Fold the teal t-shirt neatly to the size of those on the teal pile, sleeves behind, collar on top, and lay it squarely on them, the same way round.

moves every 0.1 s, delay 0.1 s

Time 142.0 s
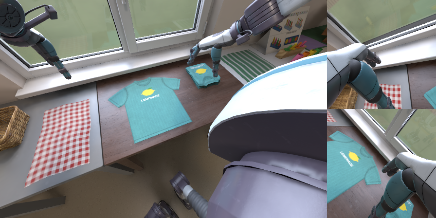C556 R547583365500600500428500569119t521486652i530630654m506630655e617442295 L391572349500600500573500431119t522514652i530370654m506370654e368554229 E454557

hold
B498499495
B494498483
B489497467
B484495451
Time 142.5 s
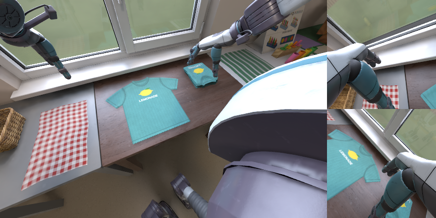C556 R547583365500600500428500569119t521486652i530630654m506630655e616442296 L392572348501600500573499431119t522514652i530370654m506370654e368553227 E454557

B479493438
B476493430
B475493427
B476493428
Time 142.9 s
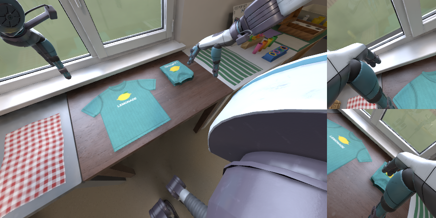C557 R547583365500600499428500569119t521486652i530630654m506630655e613442297 L391572349500600500572499431119t522514652i530370654m506370654e366554225 E454557

B478493434
B481495444
B486496458
B491497474
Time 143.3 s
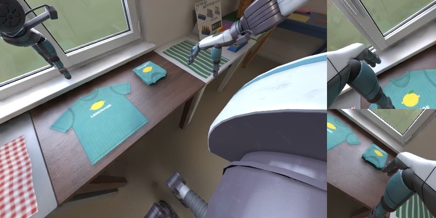C556 R547583365499600500428500569119t521486652i530630654m506630655e614442296 L391572349500600499573500431119t522514652i530370654m506370654e366553227 E454557

B497499490
hold
hold
hold
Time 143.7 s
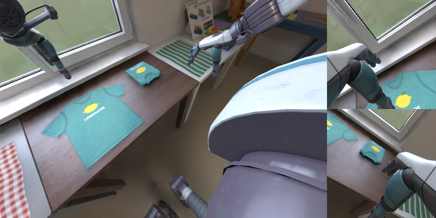C556 R547583366499600500428500569119t521486652i530630654m506630655e617442295 L391572349500600500573500431119t522514652i530370654m506370654e368553229 E454557

hold
hold
hold
hold
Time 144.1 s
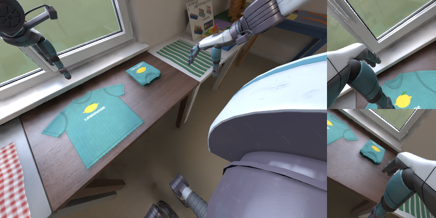C556 R547583366500600500428500569119t521486652i530630654m506630655e616442295 L391572349500600500572500431119t522514652i530370654m506370654e368554229 E454557

hold
hold
hold
E512499
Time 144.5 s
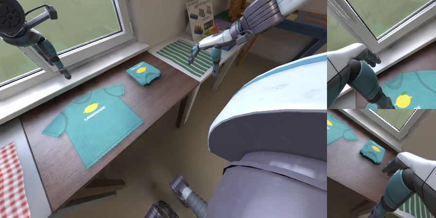C556 R547583365500600500428500569119t521486652i530630654m506630655e617442295 L391572349500600500573500431119t522514652i530370654m506370654e368554229 E454557

E539495
E573491
E603487
E618486
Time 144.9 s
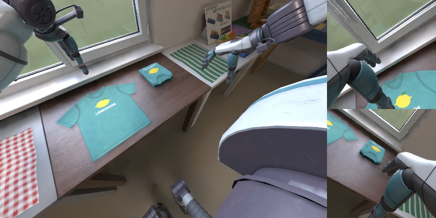C555 R569584355500600500441500581119t521486652i530630654m506630655e626442274 L413572365500600500560500420119t522514652i530370654m506370654e369554251 E464555

E613486
E588489
hold
hold
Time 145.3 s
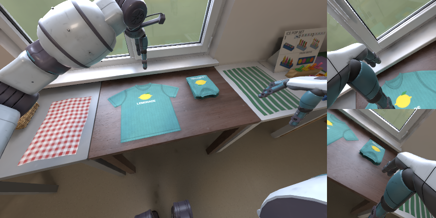C552 R615585313500600500481500598119t521486652i530630654m506630655e631443216 L478573389500600500520500402119t522514652i530370654m506370654e390555305 E489552

hold
hold
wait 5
R500501501
R500502502
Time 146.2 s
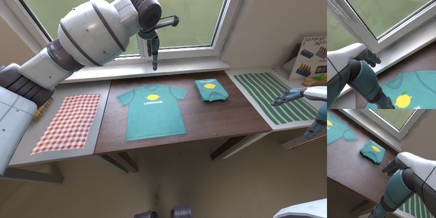C552 R619585307500600500486500599119t521486652i530630654m506630655e630443209 L486573390500600500515500401119t522514652i530370654m506370654e394555310 E492552

R499503503501500501500
R499504503
R499505503501499501500
R498506505502499501500
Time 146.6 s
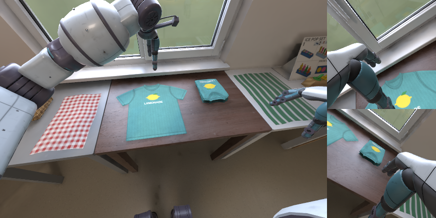C552 R619586308499600501486499599119t521486652i530630654m506630655e633445209 L486573390500600500515500401119t522514652i530370654m506370654e394555310 E492552

R497507506
R497508506502499501500
R497508507502499501500
R496509508502499501500
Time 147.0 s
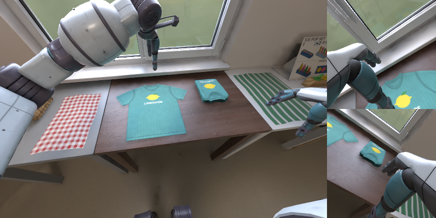C552 R618589311497600503485497599119t521486652i530630654m506630655e638451209 L486573390500600500515500401119t522514652i530370654m506370654e394555310 E492552

R495510509502499501500e520522500
R493511509502498502500e522526499
R492512510502498502500e523528500
R491513510502498502500e523529502
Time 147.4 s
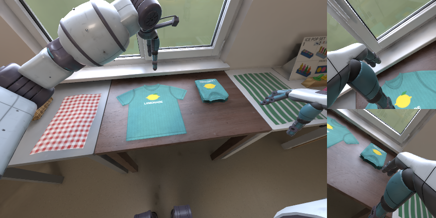C552 R616593314495600506483494598119t521486652i530630654m506630655e647459209 L486573390500600500515500401119t522514652i530370654m506370654e394555310 E492552

R490513511502498502500e523530504
R488514512502498502500e523533505
R487514513502497501500e523535506
R484515513502497501500e522537508
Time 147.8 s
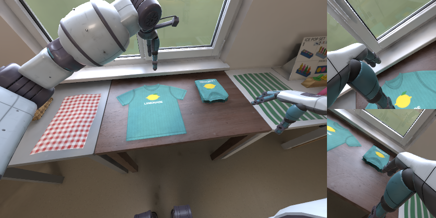C552 R611598319492599508481491598119t521486652i530630654m506630655e656471211 L486574390500600500515500401119t522514652i530370654m506370654e394555310 E492552

R482514514501497502500e521538509
R480515514501496502500e520540511
R478514514501495502500e519541513
R475514514501495502500e518542515
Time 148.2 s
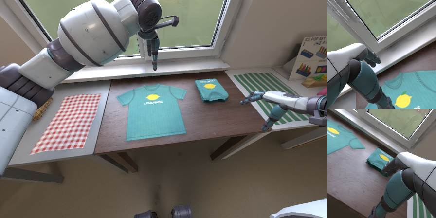C552 R604604325489599509476489596119t521486652i530630654m506630655e664486215 L486573390500600500515500401119t522514652i530370654m506370654e394555310 E492552

R473514515501495502500e516544518
R471514515501494502500e514545520
R469513514501493502500e511544522
R466511514501493501500e509544524
